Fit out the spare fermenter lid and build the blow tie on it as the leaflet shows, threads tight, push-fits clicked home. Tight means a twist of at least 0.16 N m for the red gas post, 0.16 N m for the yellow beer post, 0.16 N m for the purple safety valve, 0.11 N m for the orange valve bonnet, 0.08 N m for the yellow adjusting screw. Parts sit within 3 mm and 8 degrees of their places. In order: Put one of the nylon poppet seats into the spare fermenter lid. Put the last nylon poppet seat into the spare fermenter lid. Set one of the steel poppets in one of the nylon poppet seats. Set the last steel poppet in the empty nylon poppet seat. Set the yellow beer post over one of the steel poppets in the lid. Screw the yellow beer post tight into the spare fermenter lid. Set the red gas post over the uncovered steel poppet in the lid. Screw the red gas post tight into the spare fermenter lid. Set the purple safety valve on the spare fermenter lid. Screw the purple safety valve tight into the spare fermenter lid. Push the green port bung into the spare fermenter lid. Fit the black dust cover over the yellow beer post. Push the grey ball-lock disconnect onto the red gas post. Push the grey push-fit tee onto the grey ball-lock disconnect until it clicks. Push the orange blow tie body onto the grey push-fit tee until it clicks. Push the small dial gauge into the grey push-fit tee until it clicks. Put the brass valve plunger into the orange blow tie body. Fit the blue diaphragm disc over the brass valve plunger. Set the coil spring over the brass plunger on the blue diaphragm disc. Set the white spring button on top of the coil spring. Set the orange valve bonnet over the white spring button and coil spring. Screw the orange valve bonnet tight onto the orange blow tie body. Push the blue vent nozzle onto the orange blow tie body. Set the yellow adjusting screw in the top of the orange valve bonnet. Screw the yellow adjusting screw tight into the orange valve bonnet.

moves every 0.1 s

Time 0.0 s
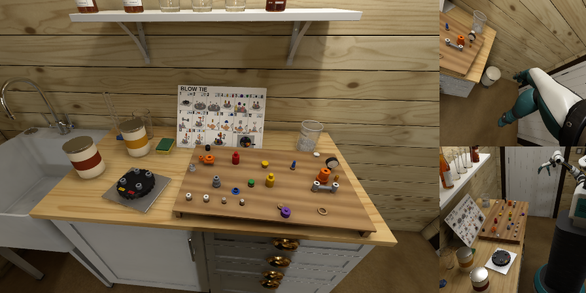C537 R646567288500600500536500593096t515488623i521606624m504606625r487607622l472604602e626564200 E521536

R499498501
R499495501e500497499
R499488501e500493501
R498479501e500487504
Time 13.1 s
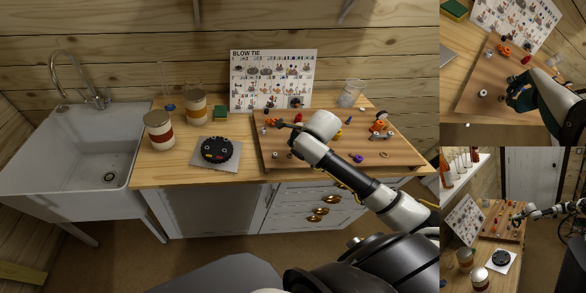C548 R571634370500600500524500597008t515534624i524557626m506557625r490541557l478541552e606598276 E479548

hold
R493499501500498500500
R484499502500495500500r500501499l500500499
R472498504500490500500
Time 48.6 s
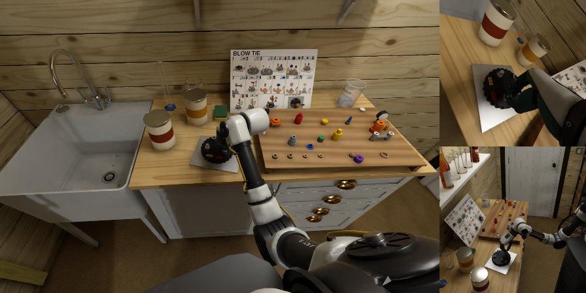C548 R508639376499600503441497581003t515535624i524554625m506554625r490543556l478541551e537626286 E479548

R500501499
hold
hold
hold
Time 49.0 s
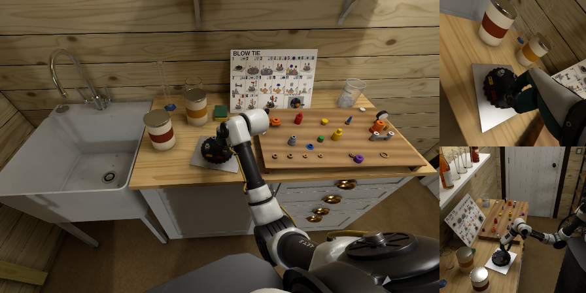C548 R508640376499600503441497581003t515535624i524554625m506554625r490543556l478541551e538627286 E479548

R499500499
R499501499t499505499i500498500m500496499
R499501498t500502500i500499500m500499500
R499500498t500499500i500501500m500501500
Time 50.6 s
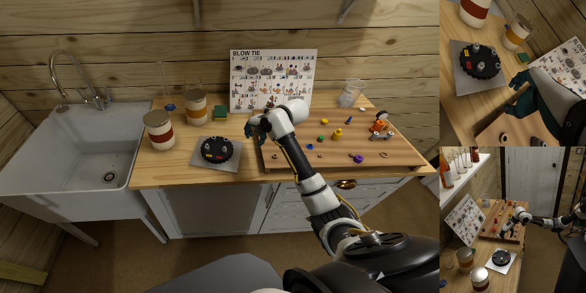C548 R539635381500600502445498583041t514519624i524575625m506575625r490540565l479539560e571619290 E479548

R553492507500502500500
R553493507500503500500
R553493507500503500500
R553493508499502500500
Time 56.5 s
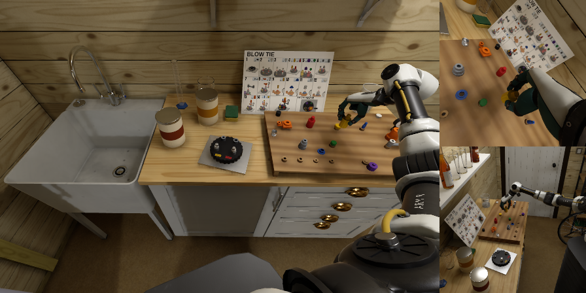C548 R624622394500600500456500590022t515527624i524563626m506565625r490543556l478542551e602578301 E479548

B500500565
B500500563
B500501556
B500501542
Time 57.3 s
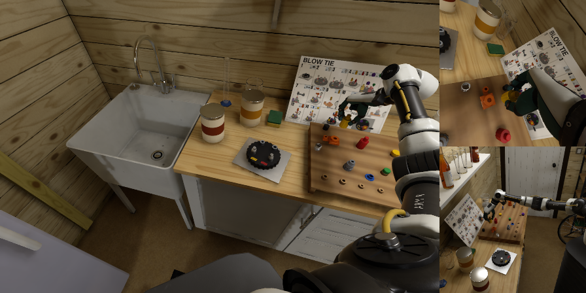C548 R624622393500600500456500590022t515527624i524563626m506565625r490543556l478542551e602578301 E479548

hold
hold
R487498496500496500500
R475499494500492500500
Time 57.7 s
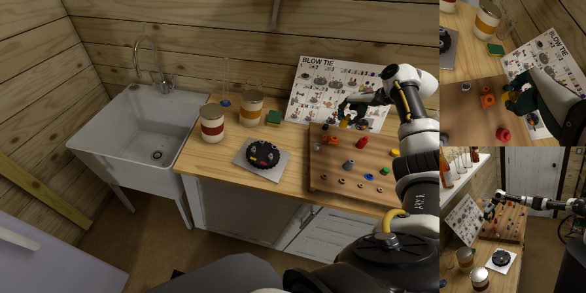C548 R623622393500600500455500589022t515527624i524563626m506565625r490543556l478542551e603578300 E479548

R462500490500487500500
R454500488501484500500
R448500488501482500500
R447500488500481500500
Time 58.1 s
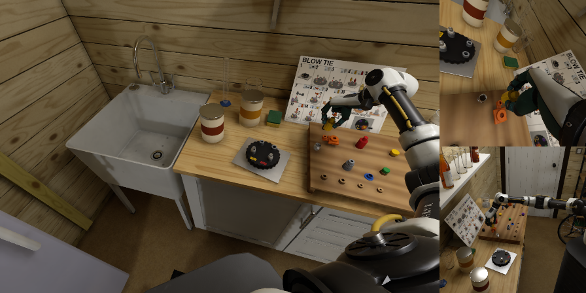C548 R605623390500600500437500577022t515527624i524563626m506565625r490543556l478542551e607579294 E479548

R446500489500481500500
R447501489500481500500
R446501489500481501500
R447500490500481501500
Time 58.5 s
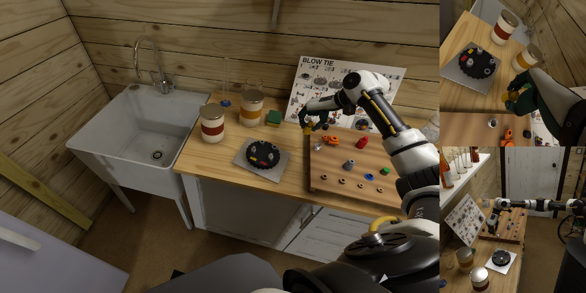C548 R584623386500600501418500558022t515527624i524563626m506565625r490543556l478542551e604584294 E479548

R446500489500481501500
R447500489500481500500
R448501489500481500500
R447501490501481500500
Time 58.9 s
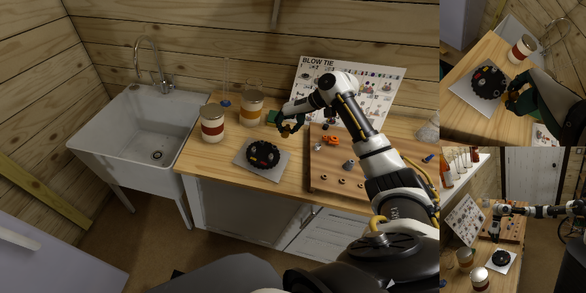C548 R562624382500600501406500533022t515527624i524563626m506565625r490543556l478542551e594594299 E479548

R446500490501481500500
R448500489500481500500
R455500490500482500500
R464501492500484500500
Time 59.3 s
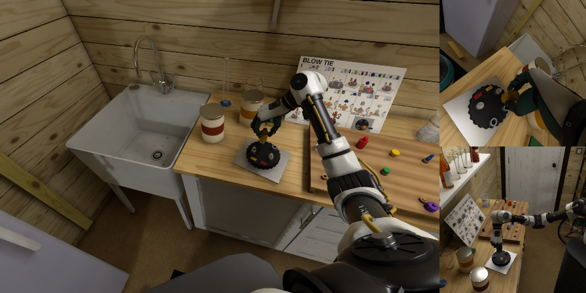C548 R542625378500600502400500507022t515527624i524563626m506565625r490543556l478542551e578603305 E479548

R476506494
R485511496500497500500
R493509497
hold
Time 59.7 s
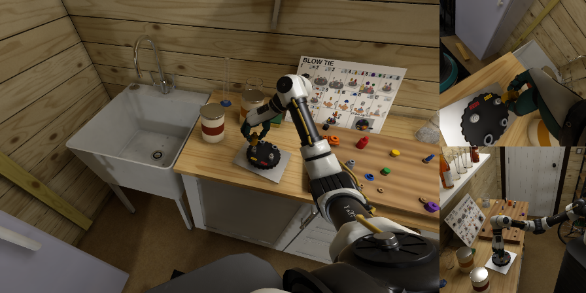C548 R535629377500600502400500499022t515527624i524563626m506565625r490543556l478542551e571606306 E479548

hold
hold
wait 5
R501498499
hold
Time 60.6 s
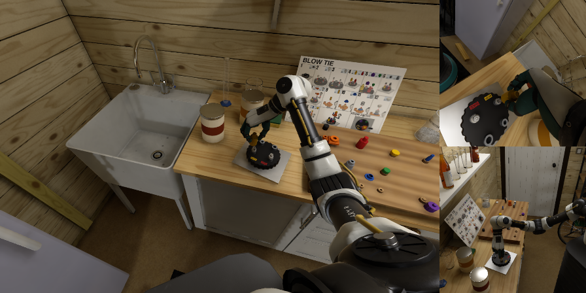C548 R535629377500600502400500499022t515527624i524563626m506565625r490543556l478542551e571607306 E479548

hold
R499498499
hold
hold
R502502497499500501500
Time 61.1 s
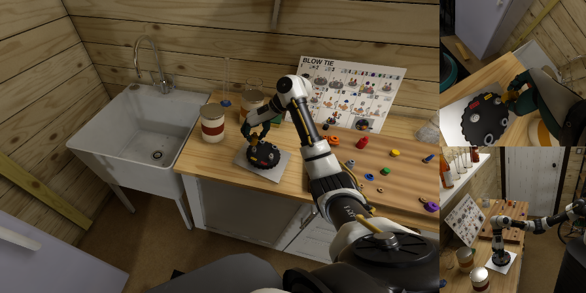C548 R535629377499600502400499499022t515527624i524563626m506565625r490543556l478542551e571606306 E479548

R504506495
R504511495
R502512497
R500514498t503516496i498490497
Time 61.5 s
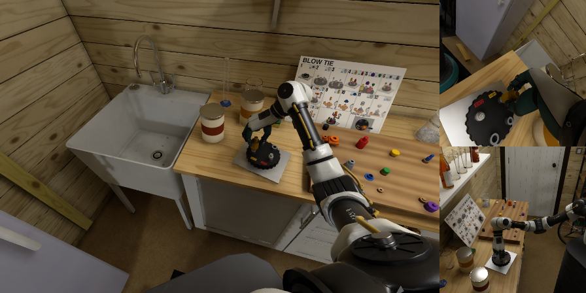C548 R536634376499600501400499499022t515527624i524563626m506565625r490543556l478542551e573607304 E479548

R499512499
R499508499
R499503499
R499501499
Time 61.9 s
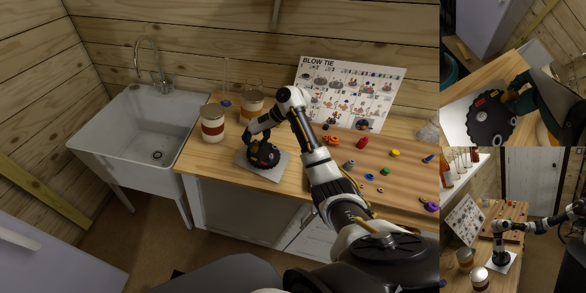C548 R536638376499600501400499499022t516527624i523563626m506565625r490543556l478542551e572609303 E479548

R499502499t501517495m500493497
R499503498
R499502498
hold
R500500499
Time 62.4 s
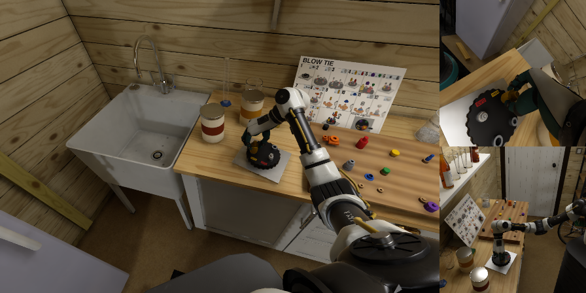C548 R536639376499600501400499499022t516527624i523563626m506565625r490543556l478542551e572609303 E479548

hold
hold
R500500499499500499500
R499500500499503498500
R500500500500520499500
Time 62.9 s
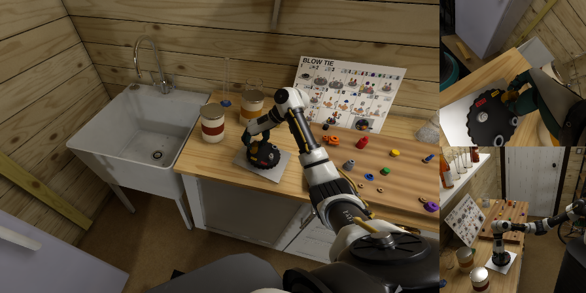C548 R536639376500600500400500503022t516527624i524563626m506565625r490543556l478542551e571609303 E479548

R500500499500538499500
R500500499500549500500
R500500499500552500500
R500500499501552500500
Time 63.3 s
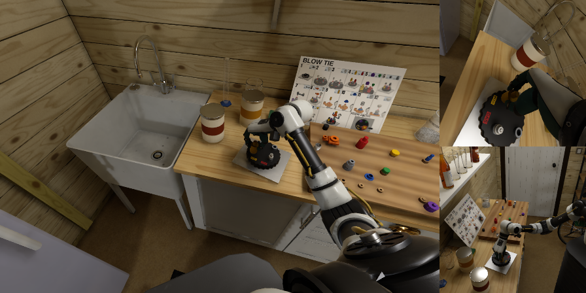C548 R536639376500600500424500564022t515527624i524563626m506565625r490543556l478542551e578615292 E479548

R500500499501551500500
R501500499500551500500
R501500499500552499500
R501500499500553499500
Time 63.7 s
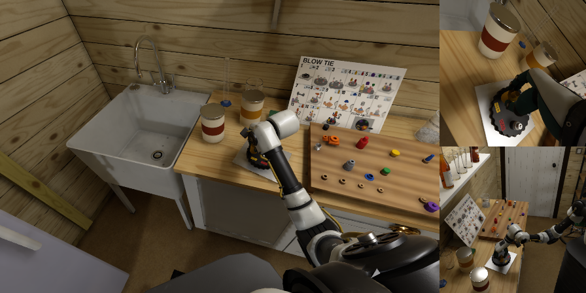C548 R536639376499600500485499599022t515527624i524563626m506565625r490543556l478542551e563625284 E479548

R501500498499552499500t500516496
R501500498499552499500
R501500498499552499500
R501500497499551499500
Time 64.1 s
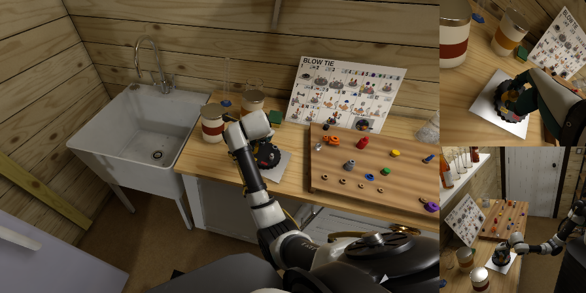C548 R537639377499600500555501584022t515527624i524563626m506565625r490543556l478542551e540627284 E479548

R501500497499552499500
R501500497499552499500
R500500496499548499500t500512497i498492497m500494498
R500500496500531499500t500504499i499497499m500498499
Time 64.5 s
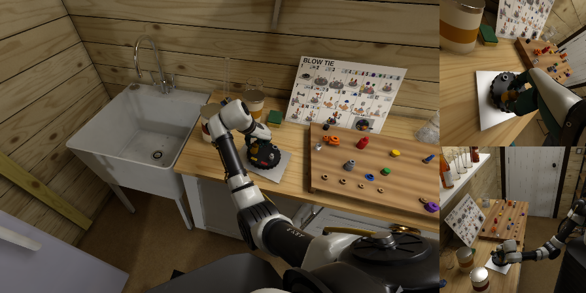C548 R537639376499600501595501531022t515527624i524564626m506565625r490543556l478542551e527621293 E479548

R500499496499508499500t500499500i500501500m500501500
R500499496499480499500t500497500i500503500m500503500
R500498497499458500500t500496500i500505500m500505500
R500497497500447500500t499494500i500509500m500507500r500498504l500500503
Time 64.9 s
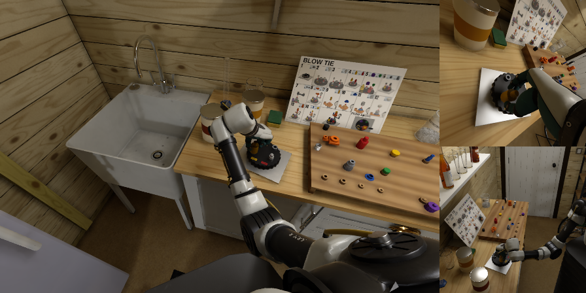C548 R537639376500600499579501561031t515523624i524568626m506570625r490543556l478542551e529623290 E479548

R500497499501445500500t500497500m500504500l500499503
R499498500501444500500t500499500i500503500r500498507l501498506
R499498500500445500500r500500504l500499503
R499498499500446500500i500498499r500500504l500500503
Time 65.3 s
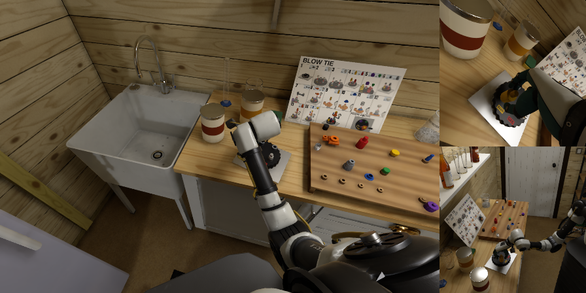C548 R537639376501600499512500599037t515521624i524573626m506573625r490541563l478540557e546628284 E479548

R499498499500447501500l500500502
R499498499500447501500i500499500m500500501r500500502
R499498499500447501500
R499498499500446501500r500499501l501500501
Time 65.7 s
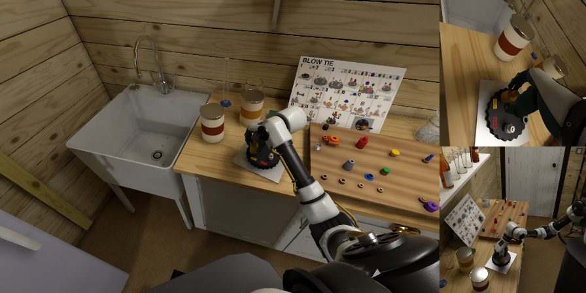C548 R536640376501600500441501581036t515521624i524572625m506573626r490541565l478540558e571621286 E479548

R500497499500445501500
R500497500500445501500l500499501
R499498500499446501500t500503500i500496500m500496500
R499498500499444501500t500505500i500495500m500494500
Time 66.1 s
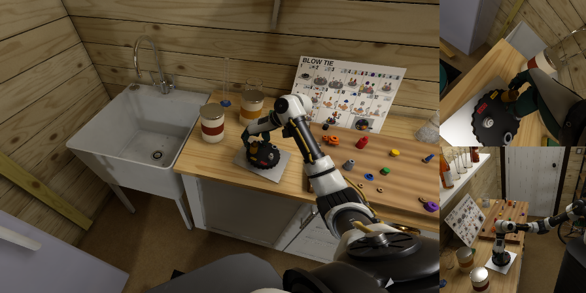C548 R536640376501600500401501516033t515523624i524570625m506571626r490540566l478539560e575612298 E479548

R499497499500446501500i500495500m500494500
R498497499500462501500t500504500i500495500m500494500
R499497499500485500500t500504500i500495500m500499499
R500498498500514499500t499499500i500494500
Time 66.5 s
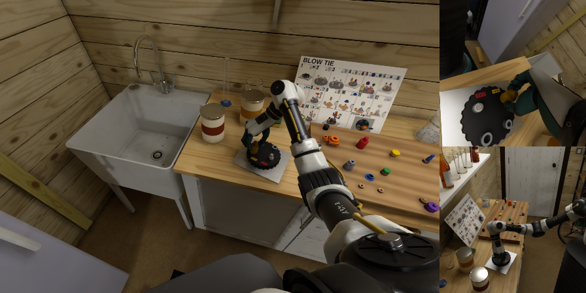C548 R536639376500600500403500475025t516525625i524565626m506566625r490540566l478539560e565606309 E479548

R501499498500539499500t499505499i499498499m500496499
R501499498500553500500t500512497i499495498m500493498r500501498l501501498
R500499499501556500500t502517495i498492497m500490497r500500497
R499499500501556500500t502515496m499489496l501501497
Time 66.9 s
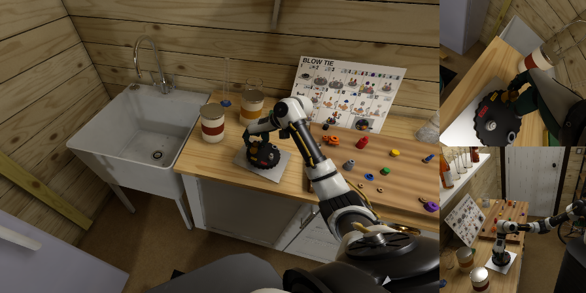C548 R536639376500600500411501545022t515528624i524564625m507566625r490540563l479540558e576612296 E479548

R499498500500557500500r500500497
R499498499500556500500r500500497l500500498
R500499499501555500500r500500497l500500498
R500498499501554499500t501514496r500500497l500500498
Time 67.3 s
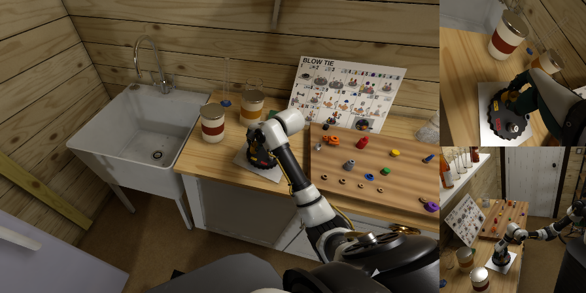C548 R536639376499600500468500595022t516528624i524564625m505565625r491540560l479540555e569623285 E479548

R500498499500553499500t501513496l500501498
R500498499500554499500r499501497l500501498
R501499499500556499500t500514496l500501498
R501498498499556499500l500501498
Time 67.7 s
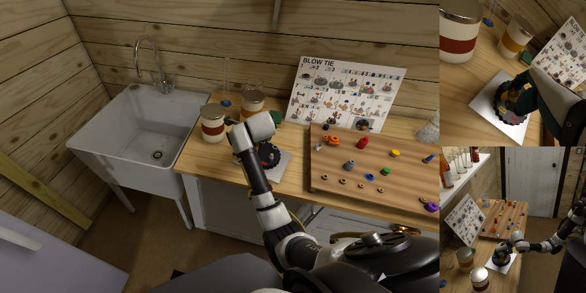C548 R537640376499600500544500590022t516528624i524564625m505565625r490541557l478541552e543628283 E479548

R500498498499556499500r500501499
R500499498499556499500t500513497m500492497r500502499
R500498498500555499500m500491497
R500498497500542499500t500507499i499496499m500496499r499500500
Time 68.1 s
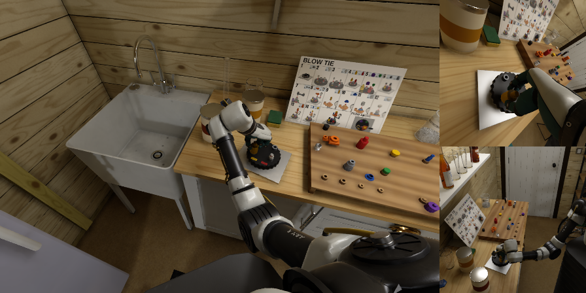C548 R537640376499600501594500534022t515527624i524564625m505565625r490543556l478542551e528622292 E479548

R500498497499520499500t500500499i500501500m500501500r500499500
R500498498499492500500t500498500i500503500m500502500
R500498498499467500500t500496500i500504500m500504500r500499500
R500498498500452500500t500494500i500507500m500506500r500499502l500499502
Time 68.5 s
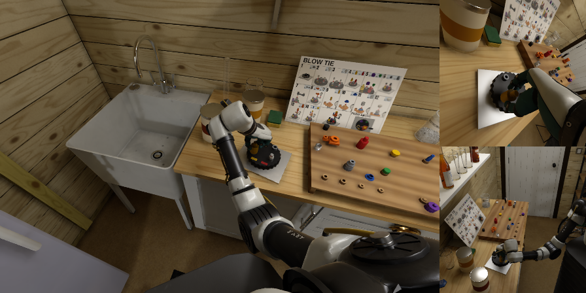C548 R537640376500600499586500551029t515524624i524568625m505568626r490541556l478542551e528622292 E479548

R500499499500448500500m500506500r500499506l500499503
R500499500500447500500t500498500i500503500m501503500
R500499500501448500500l501498504
R499498499501447500500r500500502
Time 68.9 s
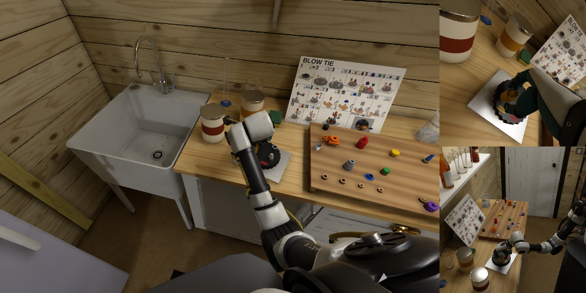C548 R537640376501600500529500596037t516521624i524573626m506573626r490540562l478540556e542628284 E479548

R499498499500447500500r500500502l500500503
R499498499500447501500r500500502l500500502
R499498499500448501500r500500502
R499498499499448501500r500500502l501500501
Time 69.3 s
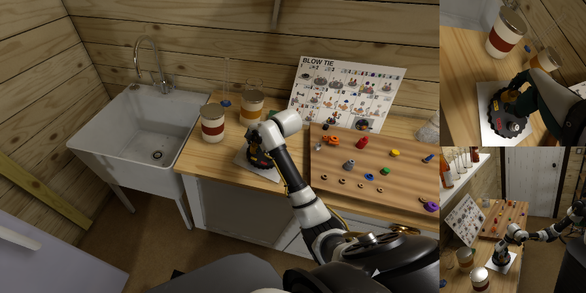C548 R536640376501600500456500590037t516521624i524573626m506573626r490540565l478539558e566624284 E479548

R499498499499448501500l501500501
R500498499499448501500r500500501
R500498500500448501500i500498500m500498500
R499497500500448501500t499504501i500494500m500494500
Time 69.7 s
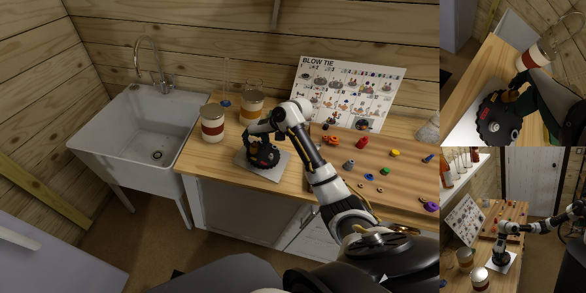C548 R536640376501600500407501537035t515521624i524571626m506571626r490540566l479539559e577614294 E479548

R499497500499448501500t499504500
R499497499499460501500t500505500i500494500m500494500
R499498499500480501500t500505500i500494500m500494500
Rt500499500i500494500m500494500
